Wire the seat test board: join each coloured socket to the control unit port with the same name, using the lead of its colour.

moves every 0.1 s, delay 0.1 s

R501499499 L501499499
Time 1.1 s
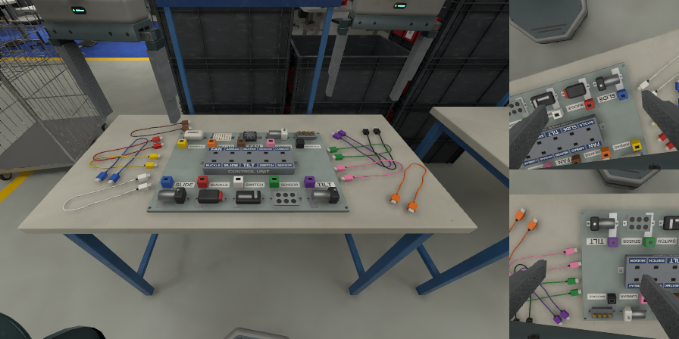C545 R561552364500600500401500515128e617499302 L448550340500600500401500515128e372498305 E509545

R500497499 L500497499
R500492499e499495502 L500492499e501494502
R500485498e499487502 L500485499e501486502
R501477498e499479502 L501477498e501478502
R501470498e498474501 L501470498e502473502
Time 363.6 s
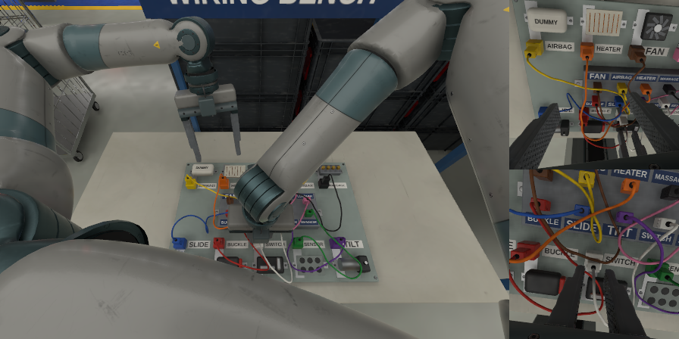C558 R504641288500600499600500500027e562522324 L477613336507594467598500521095e389555349 E519557

hold
hold
hold
R501505499500500500483e504510502
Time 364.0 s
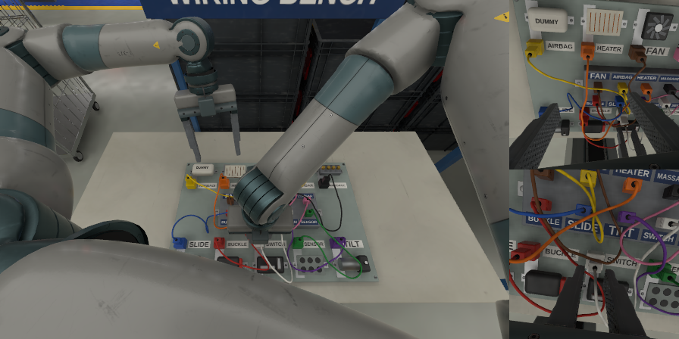C557 R504641288500600500600500500027e562525325 L477613336507594467598500521095e389555349 E519557

R501510499e507520504
R501513499e510527505
R501513499e509529504
R501513499e510528504
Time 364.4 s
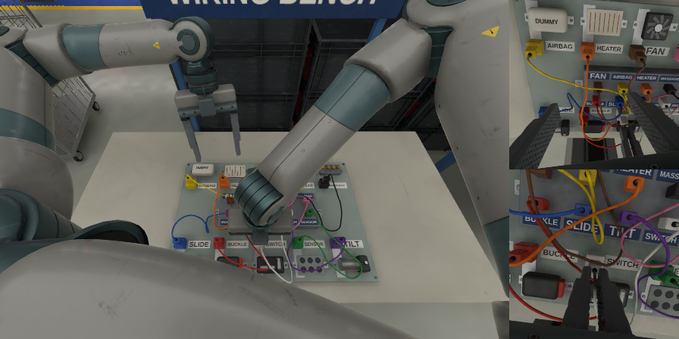C557 R504644289500600500600500500010e564529326 L477613336507594467598500521095e389555349 E519557

R501513498e508527503
R500512499e510526503
R501512498e509526502
R501512498e506523501
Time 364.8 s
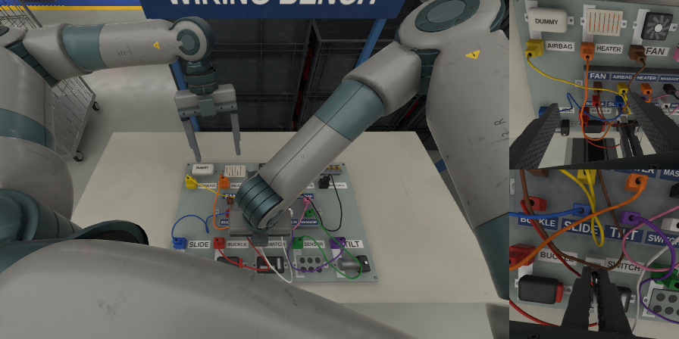C557 R504647289500600500600500500010e566537327 L477613336507594467598500521095e389555349 E519557

R501511498
R501505498
R501499498
R501497498
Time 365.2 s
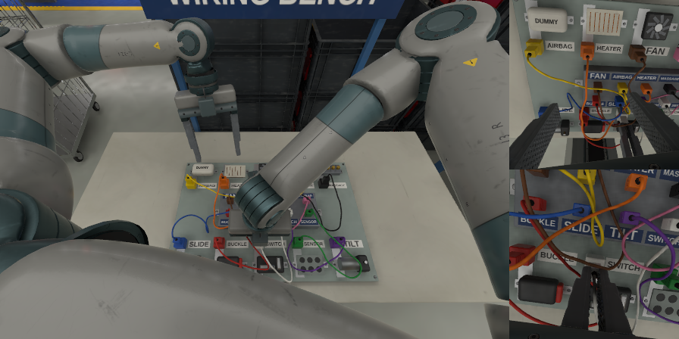C557 R504647289500600500600500500010e568540327 L477613336507594467598500521095e389555349 E519557

hold
hold
hold
hold
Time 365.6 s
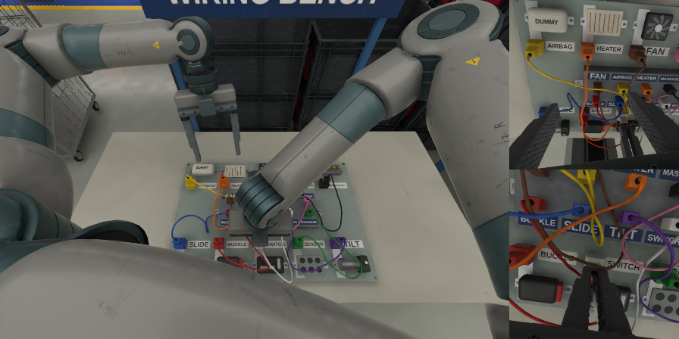C558 R504647288500600500600500500010e568540327 L477613336507594467598500521095e389555349 E519557

hold
R500495499501500500509
R500490499501500500515
R501481498
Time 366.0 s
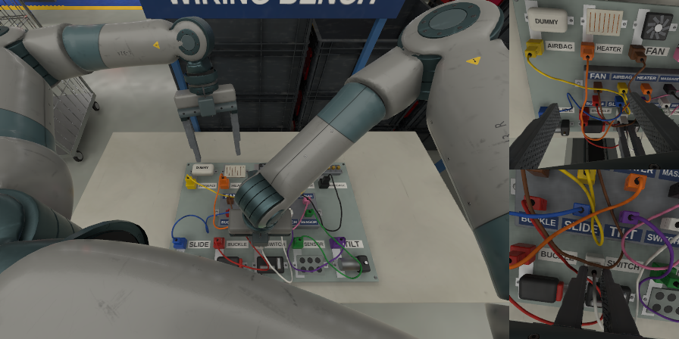C558 R504646289500600500600500500018e568540327 L477613336507594467598500521095e389555349 E519557

R501475499500500500503e506477497
R502469499499500500500e508472495
R502465500497501500503e514469494
R503454502495503500500e521462490
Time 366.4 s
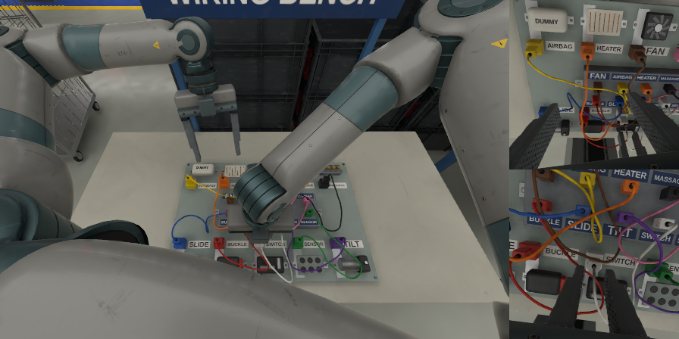C558 R504638289500600500600500500030e569534326 L477613336507594467598500521095e389555349 E519557

R505444504493504500504
R511438511492505501500
R518439517492505501503
R529450529491505501500
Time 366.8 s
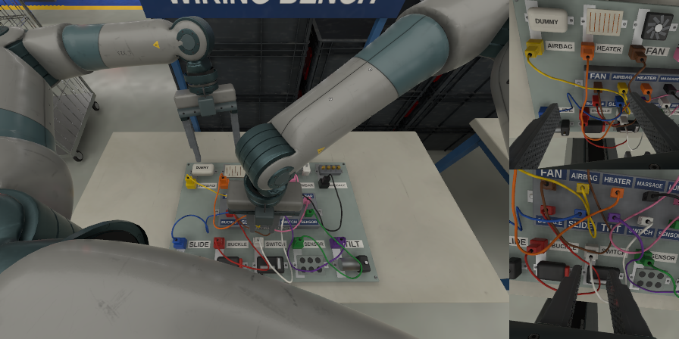C558 R506621291500600493600500496037e577521322 L477613336507594467598500521095e389555349 E519557

R537464539491505501503
R544480546491505501500
R547491549491505501504
R549498551492505500500
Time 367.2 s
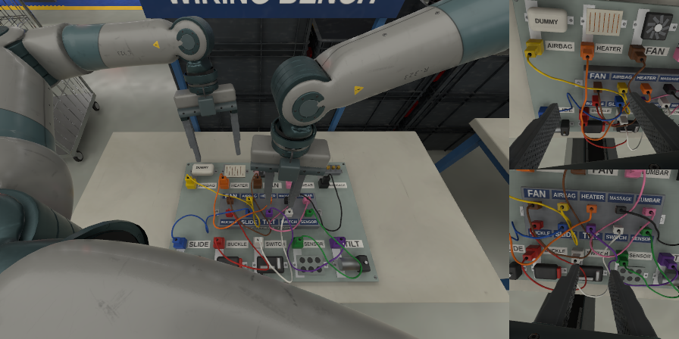C557 R517610304498599484600500490044e597517316 L477613336507594467598500521095e388555349 E519557

R549502551492505500500
R549504551492505501500
R549506550492505501500
R546506547493504501500
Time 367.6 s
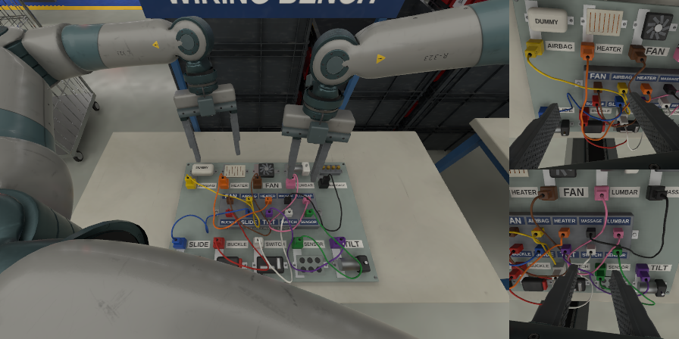C558 R532611320496597474599500485045e611524310 L477613336507594467598500521095e388555349 E519557

R542506542494504501500e512514496
R533505534496503500500e507511498
R525504525497503500500e503508500
R515502515e501507501
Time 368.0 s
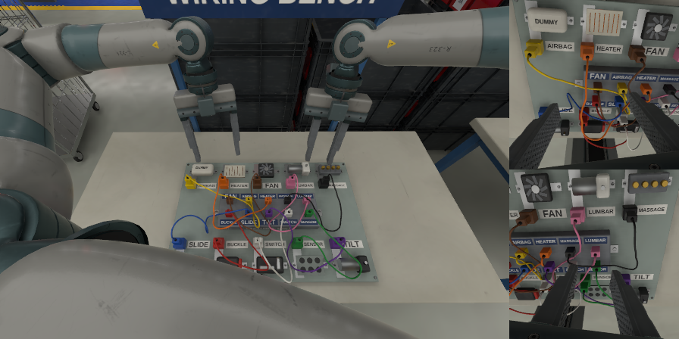C558 R544613333493594468598500480045e617529308 L477613336507594467598500521095e388555349 E519557

hold
hold
hold
hold
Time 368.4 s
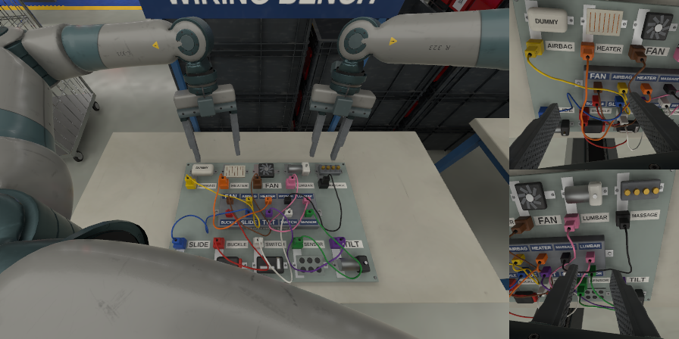C558 R547613336493594467598500479045e618531308 L477613336507594467598500521095e388555349 E519557

hold
hold
hold
hold
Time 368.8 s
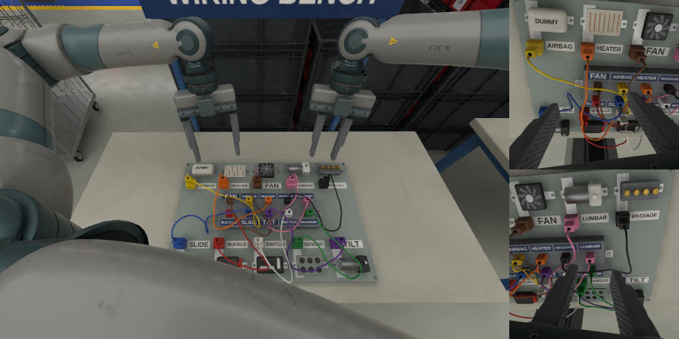C558 R547613336493594467598500479045e618530308 L477613336507594467598500521095e388555349 E519557

hold
hold
hold
hold
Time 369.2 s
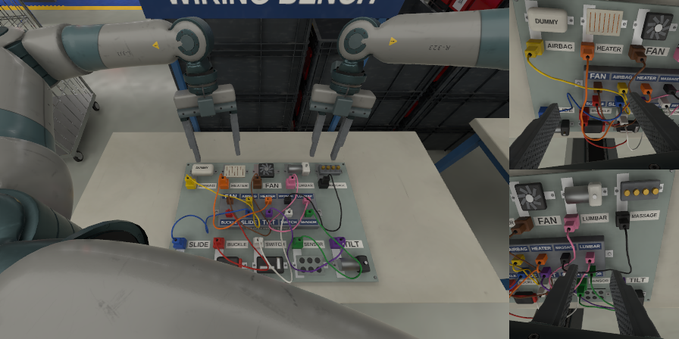C558 R547613336493594467598500479045e618530308 L477613336507594467598500521095e388555349 E519557

done
